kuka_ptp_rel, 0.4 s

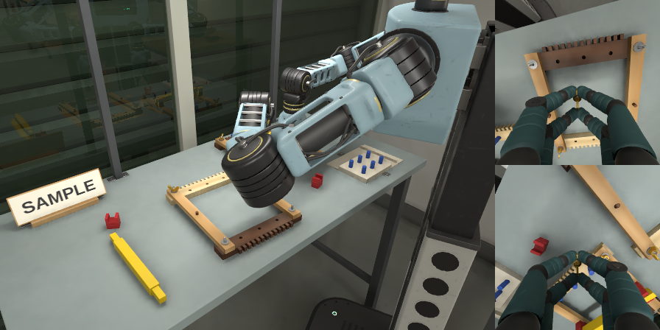R joints 53 34 -79 118 -122 93 -119, 351 -72 112, 0 1 -100, 95 31 0, 0, tips 19 -7 130, 19 7 131, -19 5 130, -19 -5 130. L joints 49 48 -73 121 -120 91 122, 368 149 112, 0 0 -100, 59 81 0, 0, tips 19 6 130, 19 -8 130, -19 -4 130, -19 5 131. Torso joints 801. Base. Camera 29 871 641, 38 -77 -50, -89 -45 1

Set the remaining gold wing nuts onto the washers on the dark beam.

R: PTP_REL {A1 0.03, A2 -0.22, A3 -0.04, A4 -0.10, A5 -0.03, A6 0.11, A7 0.11}
L: PTP_REL {A1 -0.06, A2 0.22, A3 0.04, A4 0.08, A5 0.04, A6 -0.14, A7 -0.12}
SET_base({forward -13.0, left 56.0, turn_left -4.29})
